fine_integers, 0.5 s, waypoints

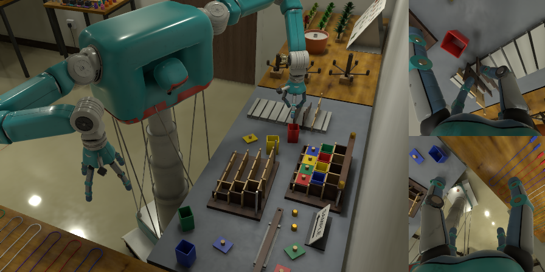R 328 -384 330, -1 -1 -100, -91 -41 1, 126, tips 0 -73 123, 72 0 123, 0 72 123, -72 0 123. L 285 486 134, 0 1 -100, -80 -60 0, 19, tips 0 16 123, 96 0 108, 0 -16 123, -92 0 112. Base. Camera 1079 -621 1045, -62 48 -62, 65 76 -5
32779,-38358,33010,26300,-16911,-51,12610,0,-7261,12319,7244,0,12325,0,7246,12324,-7244,0,12325,28465,48591,13415,-28002,14093,91,1879,0,1624,12344,9595,0,10838,0,-1595,12335,-9207,0,11215,0,0,0

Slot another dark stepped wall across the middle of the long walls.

32775,-38352,32923,26299,-16910,-47,12610,0,-7253,12323,7235,0,12329,0,7235,12329,-7235,0,12329,26298,54376,12415,-26470,16811,87,1850,0,1576,12372,9602,0,10830,0,-1641,12351,-9520,0,10915,-1,2,2
